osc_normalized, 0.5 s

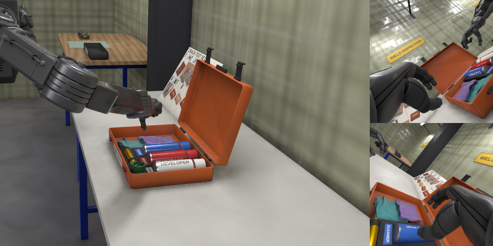R 490 -111 161, 21 46 -86, 47 72 51, 48, tips 13 9 104, 20 70 105, 5 70 105, -8 34 56, -18 33 49. L 359 209 147, 66 -36 -66, -58 32 -75, 24, tips 13 -21 104, 20 -57 105, 5 -58 105, -8 -34 55, -18 -32 50. Base. Camera 148 -1394 607, 32 89 -32, 94 -33 5

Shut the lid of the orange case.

[0.063, -0.274, 0.333, 0.264, -0.099, -0.490, -0.20, 0.000, 0.000, 0.000, 0.000, 0.000, 0.000, 0.000, 0.000, 0.000, 0.000, 0.000, 0.000, 0.000, 0.000, 0.000, 0.000, 0.000, 0.000, 0.000, 0.000, 0.000, 0.39, 0.000, 0.000, 0.000, 0.000, 0.000, 0.000, 0.000, 0.000, 0.000, 0.000, 0.000, 0.000, 0.000, 0.000, 0.000, 0.000, 0.000, 0.000]
